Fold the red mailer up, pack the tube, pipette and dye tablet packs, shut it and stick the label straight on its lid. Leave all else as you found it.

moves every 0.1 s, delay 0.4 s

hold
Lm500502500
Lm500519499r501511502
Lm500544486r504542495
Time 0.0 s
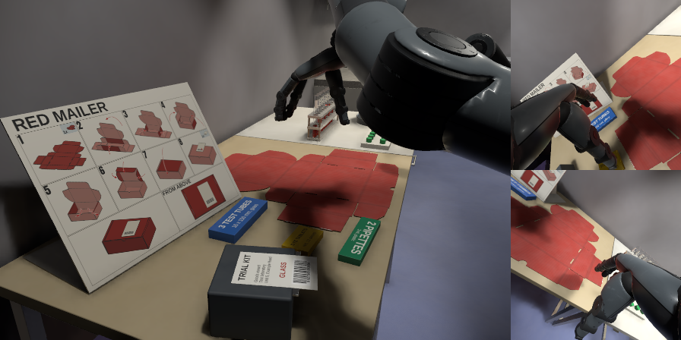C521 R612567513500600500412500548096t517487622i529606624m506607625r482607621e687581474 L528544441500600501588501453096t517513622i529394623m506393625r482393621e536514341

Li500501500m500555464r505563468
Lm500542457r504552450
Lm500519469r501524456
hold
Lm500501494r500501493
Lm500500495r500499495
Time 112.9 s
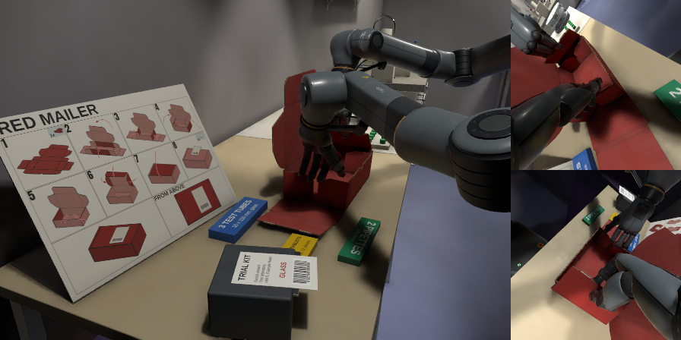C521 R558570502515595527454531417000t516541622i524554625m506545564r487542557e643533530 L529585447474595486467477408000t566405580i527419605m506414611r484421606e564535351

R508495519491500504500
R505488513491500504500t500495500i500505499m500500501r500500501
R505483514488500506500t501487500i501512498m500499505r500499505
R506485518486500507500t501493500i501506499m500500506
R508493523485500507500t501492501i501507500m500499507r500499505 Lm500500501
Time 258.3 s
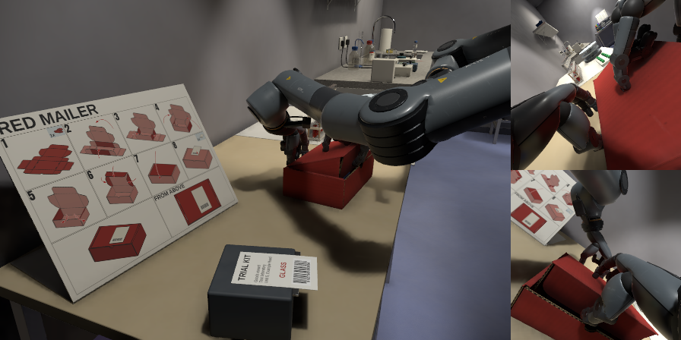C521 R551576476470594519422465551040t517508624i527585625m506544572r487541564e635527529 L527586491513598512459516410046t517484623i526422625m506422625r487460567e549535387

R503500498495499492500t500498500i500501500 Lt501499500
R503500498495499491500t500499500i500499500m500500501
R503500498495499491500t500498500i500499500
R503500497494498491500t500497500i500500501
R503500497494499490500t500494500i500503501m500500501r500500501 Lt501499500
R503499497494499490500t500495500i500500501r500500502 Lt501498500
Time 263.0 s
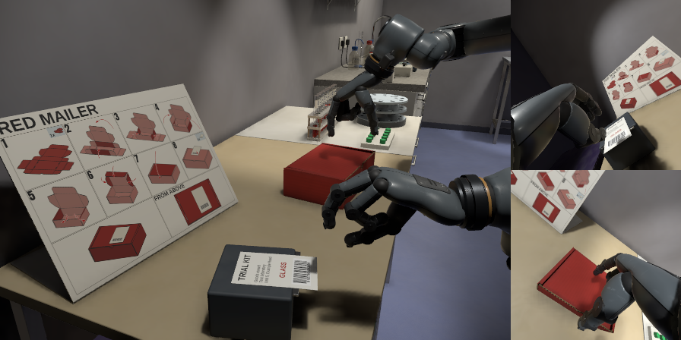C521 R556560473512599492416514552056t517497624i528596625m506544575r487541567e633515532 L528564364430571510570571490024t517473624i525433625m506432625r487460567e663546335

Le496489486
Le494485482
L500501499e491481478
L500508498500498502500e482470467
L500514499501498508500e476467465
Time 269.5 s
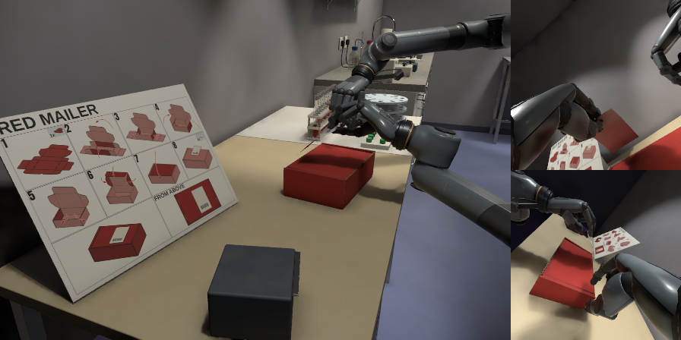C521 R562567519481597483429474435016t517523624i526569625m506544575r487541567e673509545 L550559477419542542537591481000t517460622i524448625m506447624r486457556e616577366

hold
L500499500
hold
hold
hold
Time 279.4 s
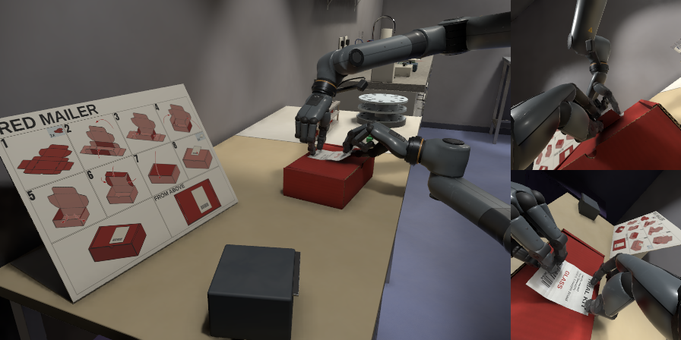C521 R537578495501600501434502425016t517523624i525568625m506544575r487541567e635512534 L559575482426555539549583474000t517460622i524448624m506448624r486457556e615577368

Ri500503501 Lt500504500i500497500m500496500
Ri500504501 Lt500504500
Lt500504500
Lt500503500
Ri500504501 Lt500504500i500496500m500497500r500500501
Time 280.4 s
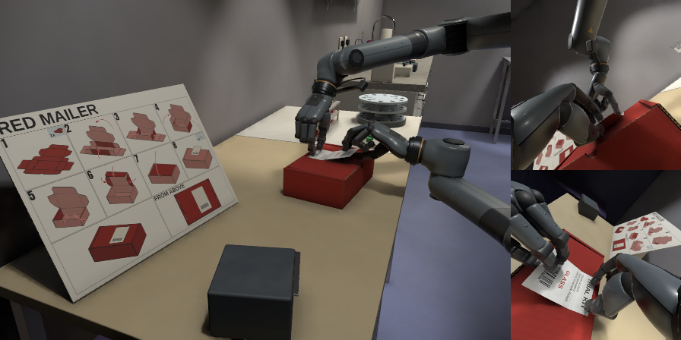C521 R537578495501600501434501425016t517524624i525568625m506544575r487541567e636512534 L559575482426555539549583474010t517468623i524442624m506441624r486457557e615577368

Ri500506501 L515501491
L521500488t499502501
L521499486t499505501i500498501m500498500
Rt501500501i501506502 L511496480500500500500t499505500
R501506501 L497493475501501501500t499506500i500496500m500496500
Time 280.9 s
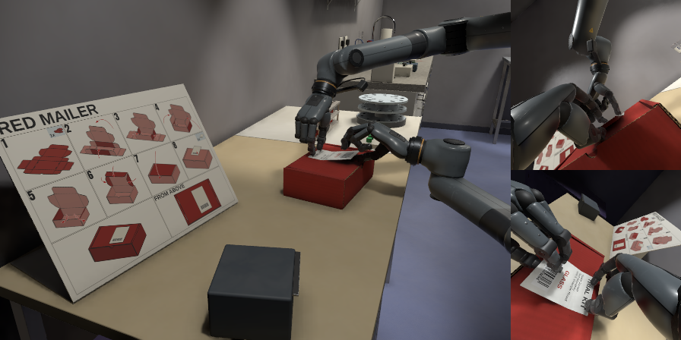C521 R538578495501600501434501425016t517524623i525568624m506544575r487541567e636512534 L560575480426555539549583474018t518472623i525437624m506437625r487459566e616577365

R503499499 L482488466501502502500t499508500i501495500m500495500
R507493496 L471484460502502503500t499505500i500497500m500497500
R513495491 L465484459503502504500t500509499i501493500m500493500
R517500489i500497499 L463486460503503505500t500505499i500497500m500497500
R513507492i500495499 L462488460502503505500t500507499i501494500m500494500
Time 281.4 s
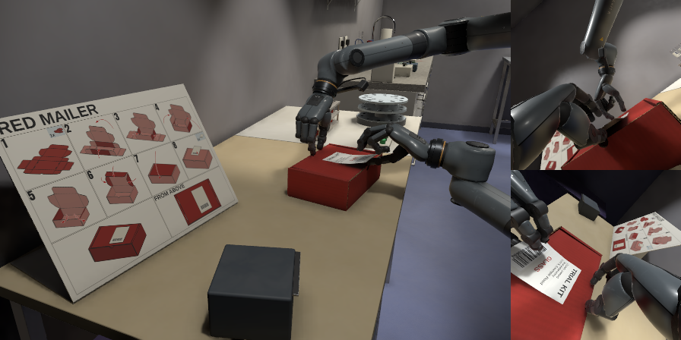C521 R538578495501600501434501425017t517524624i526571625m506544575r487541567e636512534 L565572470426554540548584474027t517478624i525434625m506434625r487459566e617573352

R505510497 L460488461502502504500t500504499
R500509500 L459489461502502504500t500502500
R501505500 L462490464502502504500t501500500
R504498500 L475494477t501498501
R508492497 L490498492501500501500t501497501
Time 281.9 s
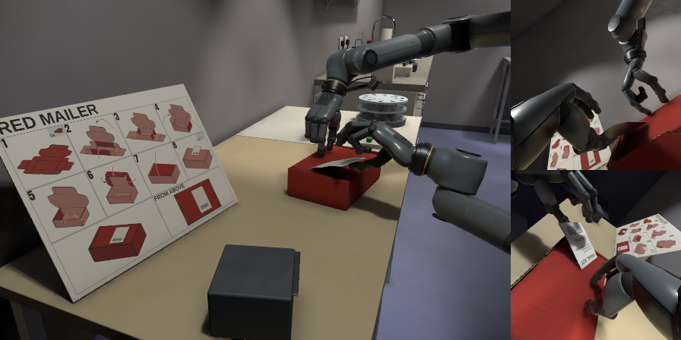C521 R544578491501600502434502425017t517524624i526570625m506544575r487541567e640511536 L545565448425547546540588475044t516487623i526427625m506427625r487459566e605558329

R513493493e508492505 L499499499t500497501
R518500489e509494505 L501499500t500497500
R513508492e506499503 Lt500497500
R504511497
R499508500 Lt500498500
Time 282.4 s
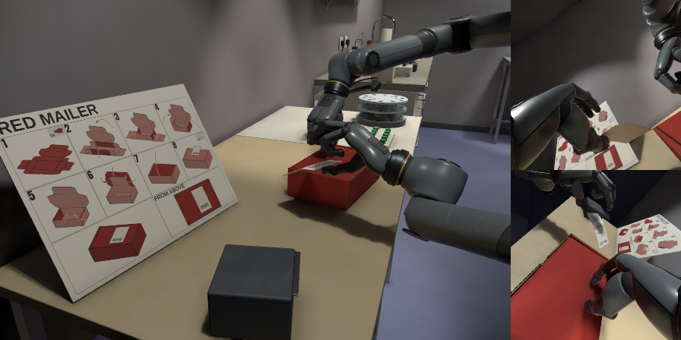C521 R546576490502600502434502425016t517524624i526569625m506544575r487541567e642509538 L532561435425542550535591477045t517487623i526425625m506425625r487459566e599547321

R500504501i500501500
R503497500i500502500
R506491497i500502500
R511493493
R516501490
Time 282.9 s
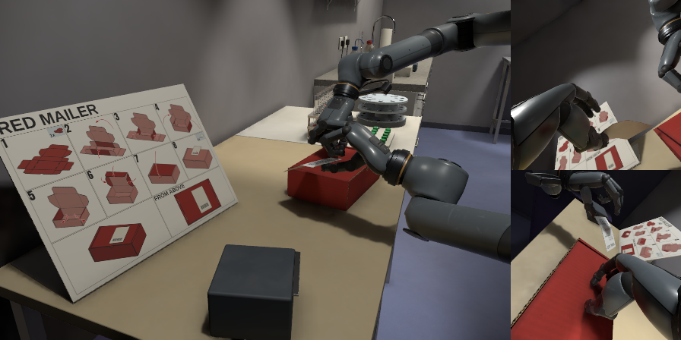C521 R550578487501600501434502425015t517524624i525567625m506544575r487541567e644509539 L532561435424542550535591477042t517483624i526425625m506425625r487459566e599547321

R512508492
R504510497 Lt499500500
R500507500
R500501501500501500500t499497500i500503501
R503482505499506502500t500496500i501505501
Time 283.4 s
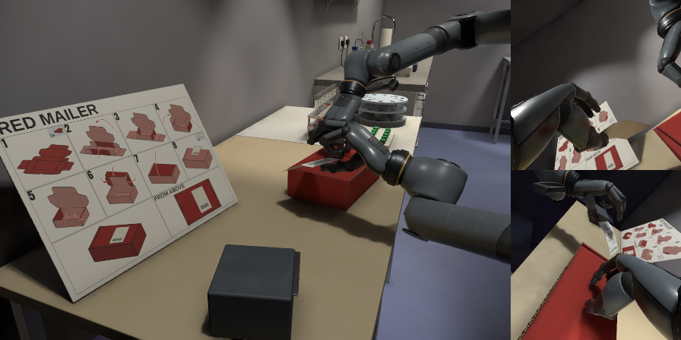C521 R555577484502600502434502425016t517524624i526569625m506544575r487541567e647509540 L532561435424542550535591477042t517483624i526425625m506425625r487459566e599547321

R507461510497511504500t500497500
R516459524497514505500t500494500i501506500e538477512
R527470536497514504500t500499500i500501500e551477511 Lt500501500
R531478542496514504500t500494500i501505500
R532482544496514505500
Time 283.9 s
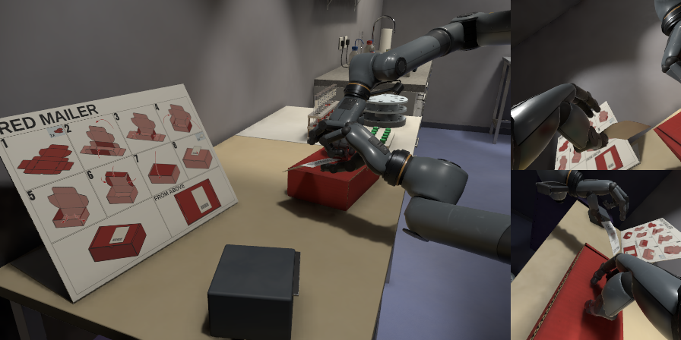C521 R556573484499600500430500429020t517521624i526572625m506544575r487541567e653506542 L532561435424542550535591477042t516483624i526425625m506425625r487459566e599547321

R531483545496514505500 Lt501501500
R530484542496513504500
R525486534497511503500
R517491524499507502500
R508496512499504501500
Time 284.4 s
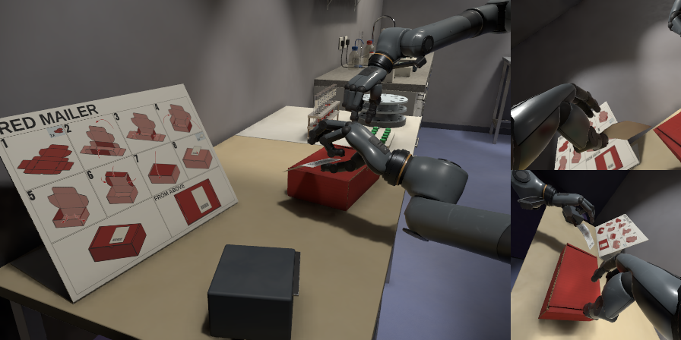C521 R570559505489599495414488450030t517515624i526578625m506544575r487541567e683495545 L532561436424542550535591477042t516484624i526425625m506425625r487459566e599547321

R502499504 Lt500499500
R499500500500500499500
hold
R500500500
hold
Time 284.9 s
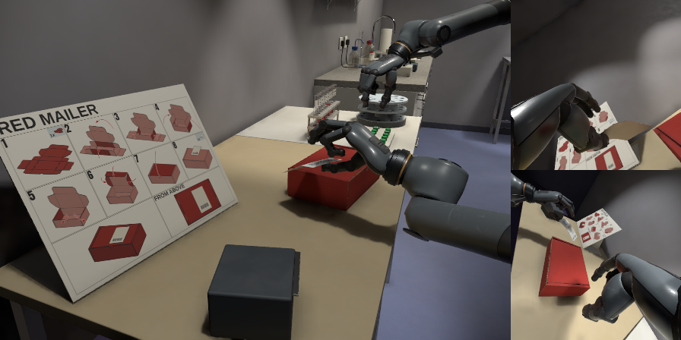C521 R580553518483598493409482464031t517514624i526579625m506544575r487541567e696489541 L532561435424542550535591477043t517484624i526425625m506425625r487459566e599547321

R500501500t500504500i500497500
R496504500500497501500 L502499503500499500500
R492507499499495501500t500509499i499493499m500500498r500500498 L505498507500498500500t499500500
R490509500499494501500t500505500i500495500m500500499r500499500 L508497513500497500500
R490509500499494502500t500504500i500495500r500500501 L512496519500495500500
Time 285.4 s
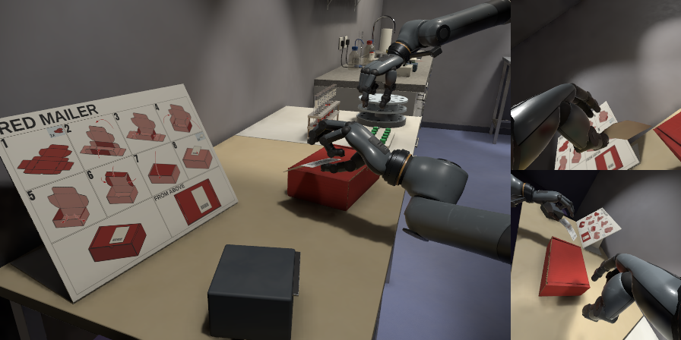C521 R580553518484598493409483463030t517515624i526578625m506544575r487541567e695489541 L532561435424542550535591477042t517484624i526425625m506425625r487459566e599547321

R491509500499494502500t500499500i500499500m500500501r500500501 L517496527500493500500
R491509500499494502500t500506499i499493499m500500499r500500499e487505503 L520496532500491500500
R491509500500494501500t500501500i500498500m500500501r500500499e487506503 L521498534500490500500e514536545
R490508500500494501500t500506499i499493499m500500499r500500499 L521499535500490500500
R491509499499494501500t500499500i500501500m500500501r500500501 L521501535500491500500
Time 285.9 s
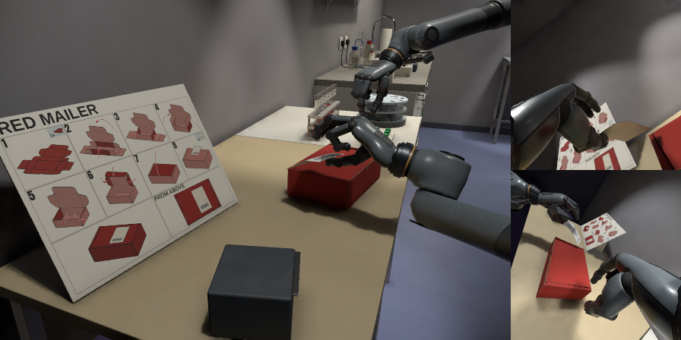C521 R575558518482598490413480454019t517522624i526571625m506544574r487540567e689493544 L538560444421542543537591480042t516484624i526425625m506425625r487459566e604558330

R491509499499494502500i500502500 L522502534500491500500t501500500
R491509500499494502500 L522503534500491500500
R491509500499494502500 L521505534500491500500e506511548
R490509499499494501500 L521507533500491500500e499507547
R490508499499495501500 L520508531499491500500e502503544
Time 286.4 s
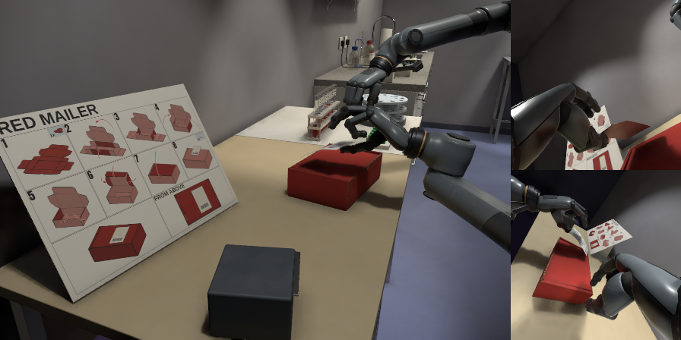C521 R570563517481597487420477445015t517525623i525568625m506544575r487540566e682498545 L549559462414542528540591487042t516484624i526425625m506425625r487459566e612574357

R494505499500497501500 L514507522
L508504512500498499500
L505502505
R501499499500500500500 L503502502
R500500500 Lt499500500
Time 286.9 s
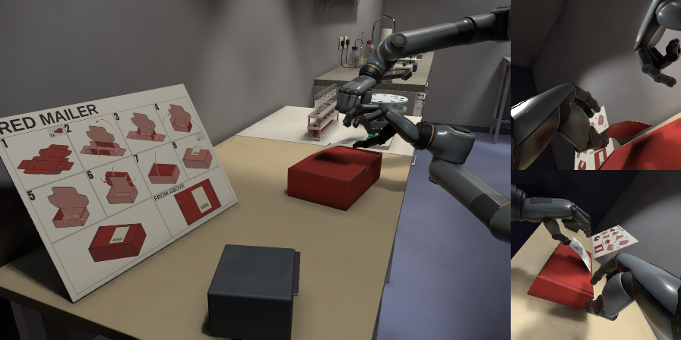C521 R565567517480597483426474438016t517524623i526569625m506544575r487540567e676504546 L559562478410542514541591493042t517484624i526425625m506425625r487459566e614577379

hold
hold
hold
hold
hold
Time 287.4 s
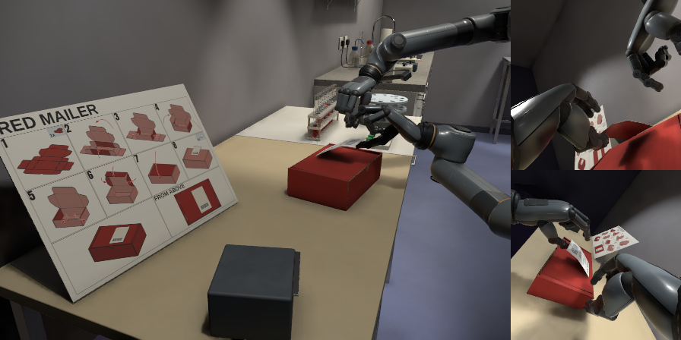C521 R565567517480597483426474438016t517524623i526569625m506544575r487540567e677504546 L561563479410542514542591493042t517484624i526425625m506425625r487459566e615577381

hold
hold
R488500488503498497500 L500503500t501500500
R476500476505497494500 L500507500
R470500470506496493500e458497497 L499509499499500499500
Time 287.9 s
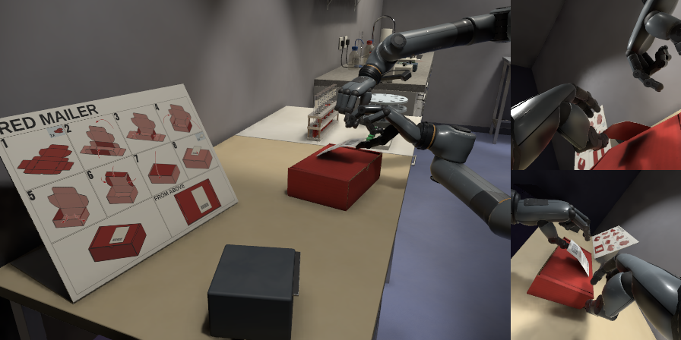C521 R565567517480597483426474438016t517524623i526569625m506544575r487540567e677504546 L561563479411542514542591493042t516484624i526425625m506425625r487459566e615577381

R470500470507496494500 L500510499498500497500
R472501471507496494500 L502510499497500496500
R474505472507496494500 L503509499497500496500
R476513475507497494500 L502507499498500497500
R479521478506497494500 L500506499499500498500
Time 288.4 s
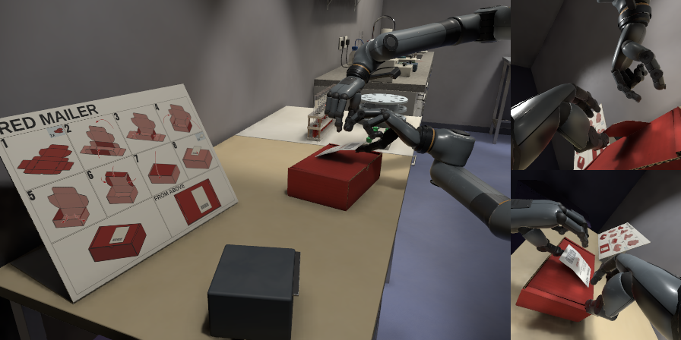C521 R554568506490599491428486432016t517524623i526569625m506544575r487540567e660504544 L560567479411544513544590492042t517484624i526425625m506425625r487459566e616578381

R486517486504497496500e475504488 Lt499500500
R493508493502499498500e489500494 L500501500
R499502499501500500500e496499498
hold
hold
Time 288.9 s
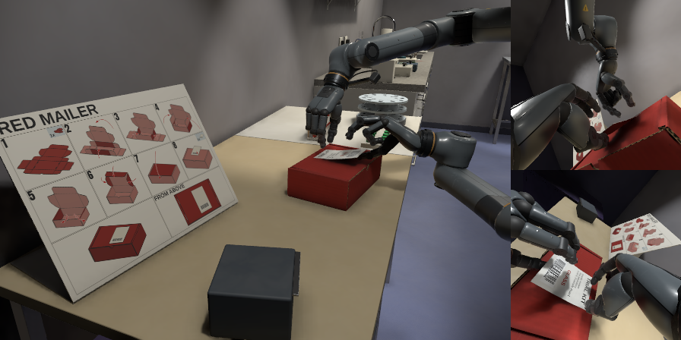C521 R543575494502600501432502427016t517524623i526569625m506544575r487540567e640506537 L561571479414549512548587489042t517484624i526425625m506425625r487459566e617577380

hold
hold
hold
Lt501500500
R502502498
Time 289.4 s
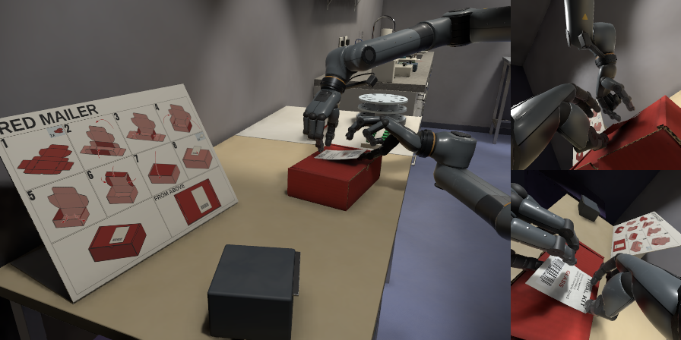C521 R542575494502600502432503427016t517524623i526569625m506544575r487540567e639506537 L561571479413549512548587489042t516484624i526425625m506425625r487459566e617577380

R505506495
R507510494
R505510496
R502509499
R501511500
R501512501i500501501 Lt499500500
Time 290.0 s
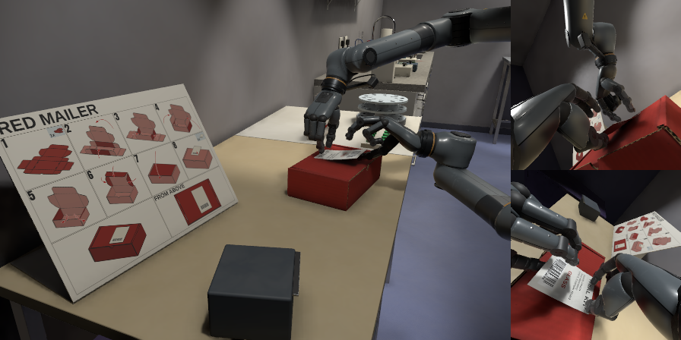C521 R544577492502600502432502427016t517524623i526569625m506544575r487540567e640507537 L561571479413549512548587489042t517484624i526425625m506425625r487459566e617577380

Rt500503500i500500501
Rt501507499i500496499m500500498r500500498
Rt501512498i500493498m500500497r500500497
Rt501510498 Lt500499500
R501511501i500496500m500500497r500500497 L500501500t500498500
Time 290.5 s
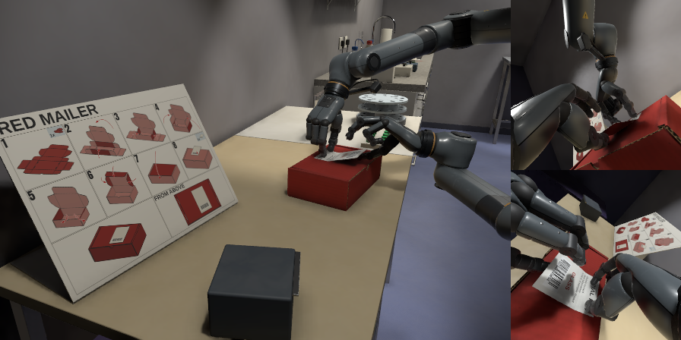C521 R544578491500600501432501427016t517523623i525567624m506544575r487540567e640508537 L562570478413548512547587489042t518484624i526425625m506425625r487459566e617577380

R500509499t500496501i501507502m500500503r500500503 L503502498
Rt500494502i501509503m500500503r500500503 L508503495
Rt499493502i501511503 L513502494
Ri501512503 L517501493500500499500
R501509501t499494502i501513503 L518501493
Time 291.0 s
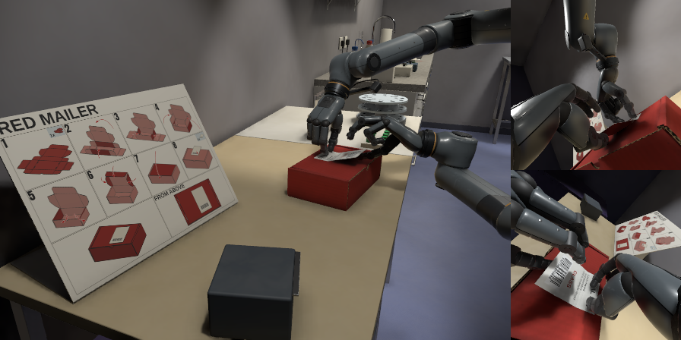C521 R545579492501600502432503427008t517528622i525561623m506544571r487540563e640507537 L563570478413548512547587489041t517483624i526425625m506425625r487459566e618577380

Ri501514502 L513501494
Rt499493501i501514502 L505501497
Ri501513502
Rt500492500i501511502
R499501501500500500500i501512502
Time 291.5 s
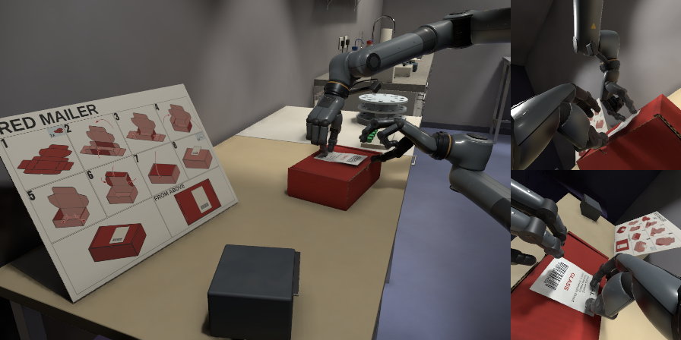C521 R544578491501600502432502427012t517526624i525564624m506544575r487540566e640507537 L571571475414549512548587489041t517482624i526425625m506425625r487459566e622577376

hold
Rt500502500
Rt500505500i500503501
Ri500501501
Ri500499500
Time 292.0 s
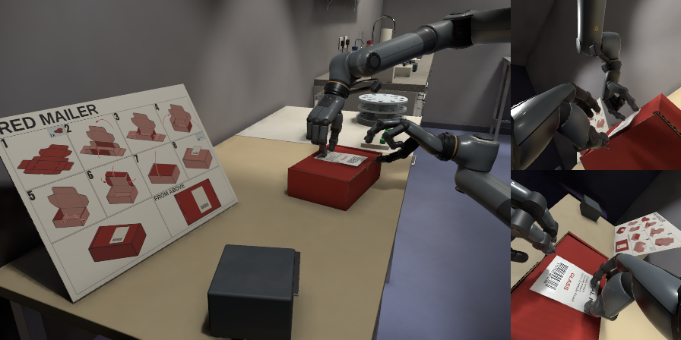C521 R544578492501600501432501427024t517519624i526575626m506544575r487540566e641507537 L572571474414549512548587489041t517482624i526425625m506425625r487459566e622577376

R500507499
R501512499501500498500i500498499
R502514500i500498499
Ri500497500
Ri500497500
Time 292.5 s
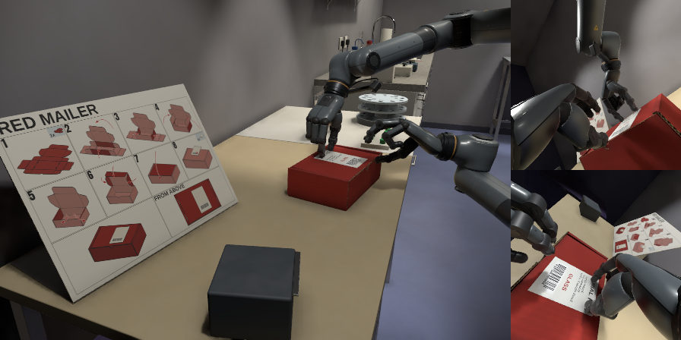C521 R544578492500600501432501427020t517523624i526575626m506544575r487540566e640508537 L571571474414549512548587489041t517482624i526425625m506425625r487459566e622577376

Ri500497500
Rt500501499i500496500
hold
Ri499495500
R504513503 L498501502
Ri500495500
L498501502
hold
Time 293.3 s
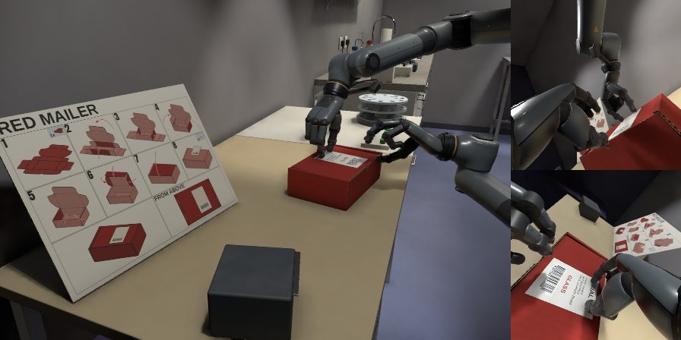C521 R543578491500600501432500427017t517524623i526571625m506544575r487540566e640508537 L571571474414549512548587489041t517482624i526425625m506425625r487459566e622577376

Ri499494500
R504511503 L498498496500502500500t500501500i500499500m500498500
R504502503 L494490478500506500500
R506495501i499493499 L487483460500510499500t500503500i500497500m500497500
R513495493 L476481453501512499500
R518499486i500501500 L468484454502512500500t500503500i500497500m500498500
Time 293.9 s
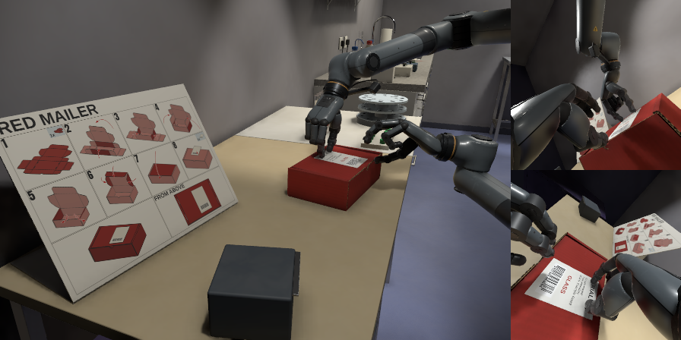C521 R543578490500600500432500427017t517524623i526571625m506544575r487540566e640508537 L571571474414549512548587489041t517482624i526425625m506425625r487459566e621577375

R513509491i500504500 L462488458501512500500t500503500i500498500m500498500
R504514498e498502499 L458491462501512500500t500502500
R499511501 L456492462501512500500i500499500
R500507502i500504501 L456493462501511500500
R501499502i501506502 L459493466501511500500
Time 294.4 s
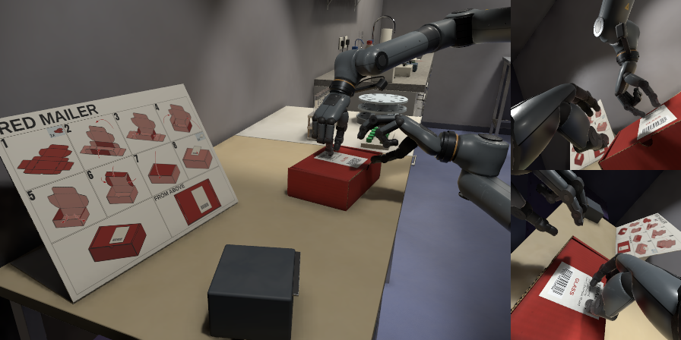C521 R549577488502600502432503427014t517524623i525566625m506544575r487540566e644507539 L559564453419550529546586481047t517485624i526421625m506421625r487459566e610567342

R503492501t500500501 L464494471501509500500e476441469
R511493494i500506501 L480496483500505500500e486464485
R518499488i500500499 L494498494
R515509490
R505513497i500498500
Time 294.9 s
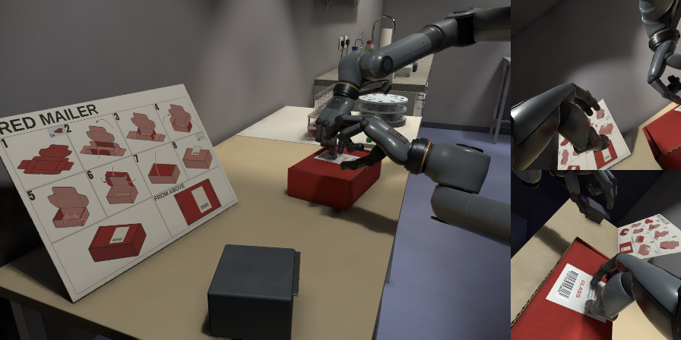C521 R550578487502600502432503427016t517524623i525569625m506544575r487540566e644505539 L537560434428550548542587472050t517486624i527420625m506420625r487459566e595537317

R500511500
R500507501
R500499502t500501499
R503492500
R513493492
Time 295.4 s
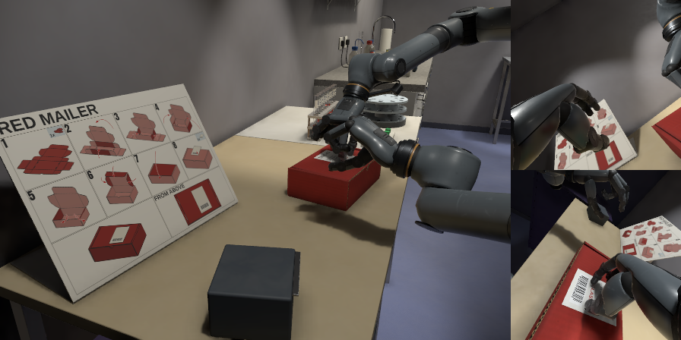C521 R555578484501600502432502427016t517523624i525568624m506544575r487540566e646506540 L535559431429550550541587471050t517486624i527420625m506420625r487459566e594534316

R521499486
R515509490
R505514497
R500511500
R500506502
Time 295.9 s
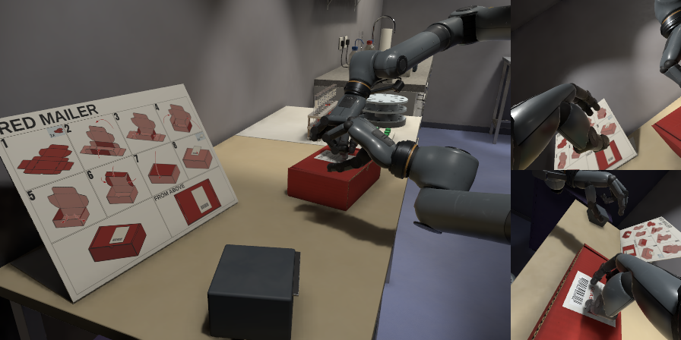C521 R558577482502600502432503427016t517524623i526569625m506544575r487540566e649505541 L534559432429550549541587471050t517486624i527420625m506420625r487459566e594534316

R501498502e499494500
R502486504500502499500t500496501i501507501
R505468509499507502500t500495500i501508500
R511459517498512504500t500497500i500503500
R521466530497514505500t500493500i500505500
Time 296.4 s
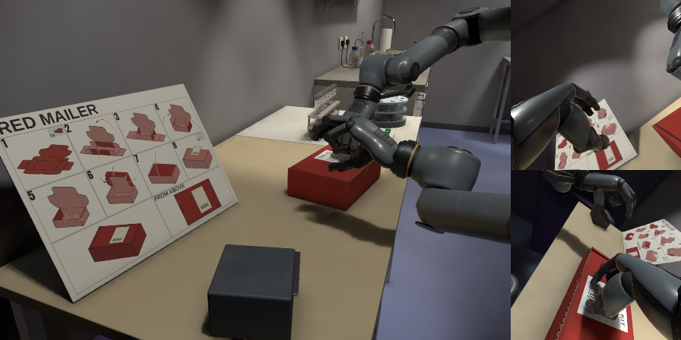C521 R561579479501600502432502427015t517524623i525567625m506544575r487540566e650505541 L534559431429550549541587471050t517486624i527420625m506420625r487459566e594534316

R528476541496515505500t500497500i500501500
R530483546496515505500t500492500i501507500
R530485546496515505500
R530484545496514505500
R528485542497513504500
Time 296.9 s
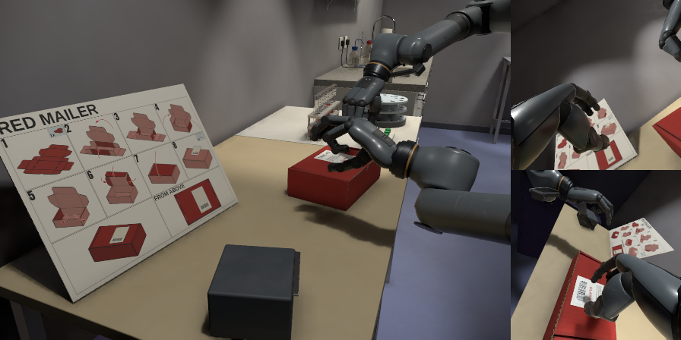C521 R567563489496600498420496440025t517518624i526576625m506544575r487540566e670496545 L534559431429550550541587471050t517486624i527420625m506420625r487459566e594534316

R520490529498509503500
R510495515499505501500
R503498506500502500500
hold
hold
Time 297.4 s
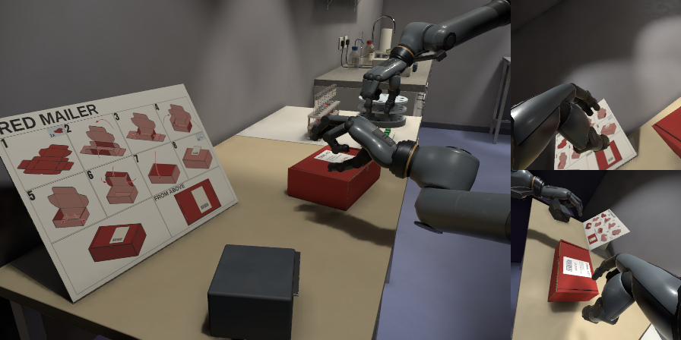C521 R583555513485599494408484464034t517512623i527581625m506544575r487540566e697486540 L534559432429550550541587471050t517486624i527420625m506420625r487459566e593534316

hold
hold
hold
L501500500
L501500499
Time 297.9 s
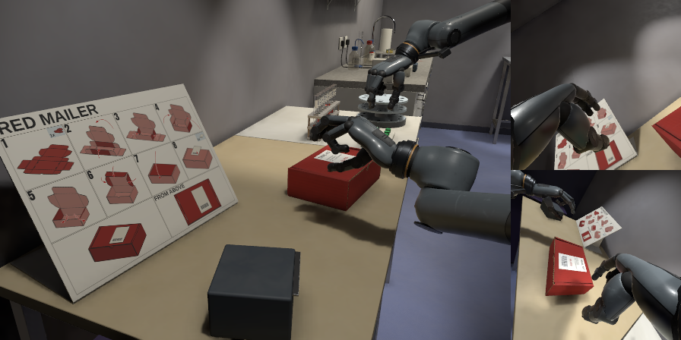C521 R584554515484599494407483466035t517512623i527581625m506544575r487540566e699486540 L534559432429550549541587471050t517486624i527420625m506420625r487459566e594534316

hold
hold
hold
L500500500
hold
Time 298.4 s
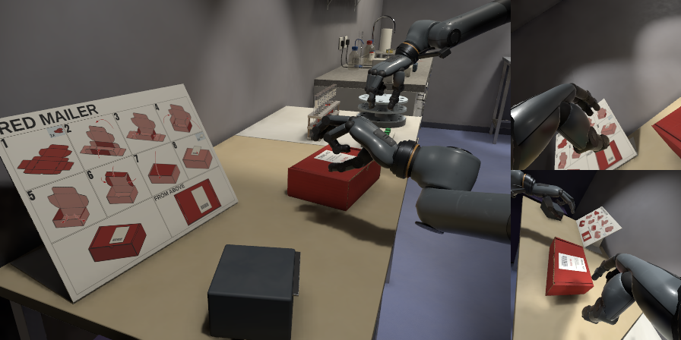C521 R584554515484599494407483466035t517512623i527581625m506544575r487540566e699486540 L534559431429550549541587471050t517486624i527420625m506420625r487459566e594534316

hold
hold
hold
hold
hold
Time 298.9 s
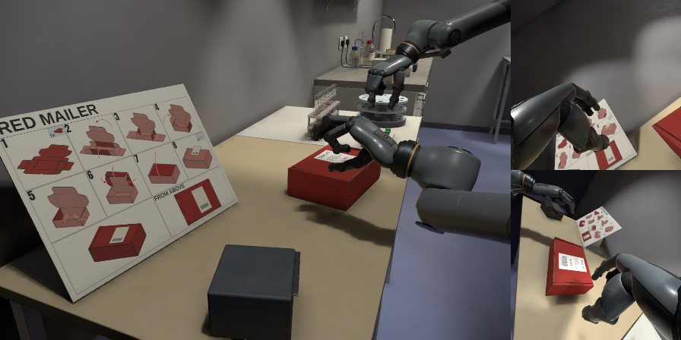C521 R584554515484599494407483466035t517512623i527581625m506544575r487540566e699486540 L534559431429550549541587471050t517486624i527420625m506420625r487459566e594534316

hold
hold
